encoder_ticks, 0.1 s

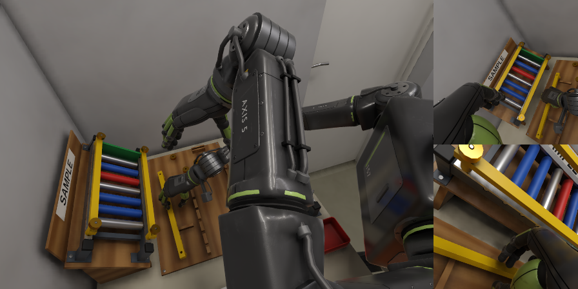R joints 61 13 -75 69 30 -45 43, 633 25 51, 20 9 -98, 89 41 22, 27, tips 15 26 125, 23 68 126, 6 67 125, -10 40 66, -21 39 59. L joints 124 32 -82 101 89 -97 69, 456 91 459, 0 0 -100, -100 0 0, 96, tips 15 12 123, 21 -106 124, 4 -106 125, -13 -107 122, -28 -104 102. Torso joints 464. Base. Camera 306 403 782, 26 -67 -70, -95 -30 -6
2742,2196,1191,2835,2385,1535,2532,27,15,26,125,23,68,126,6,67,125,-10,40,66,-21,39,59,3461,2411,1114,3197,3060,947,2831,96,15,12,123,21,-106,124,4,-106,125,-13,-107,122,-28,-104,102,464,0,0,2048

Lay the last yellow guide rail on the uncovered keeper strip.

2778,2166,1174,2770,2504,1545,2424,27,15,26,125,23,68,126,5,67,125,-10,40,66,-21,39,59,3461,2411,1114,3197,3060,947,2830,96,15,12,123,21,-106,124,4,-106,125,-13,-107,122,-28,-104,102,464,0,0,2048
